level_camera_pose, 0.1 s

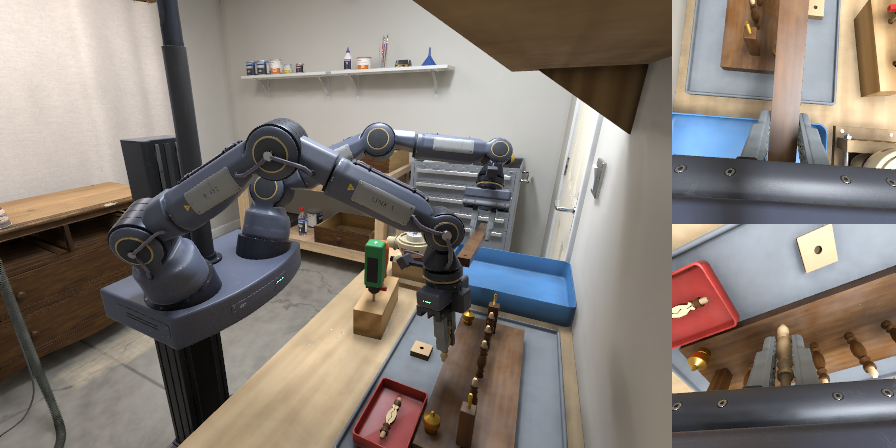R 202 436 554, 10 99 -9, 71 -1 71, 15. L 369 338 848, -24 87 -42, -87 0 49, 25. Base. Camera 542, 0 33 94, 100 1 0
R551609389510599491571499571015 L592584462476587458413500549025 B500500500

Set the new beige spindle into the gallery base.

R552609383512599492557500582000 L592584462476587457413500549010
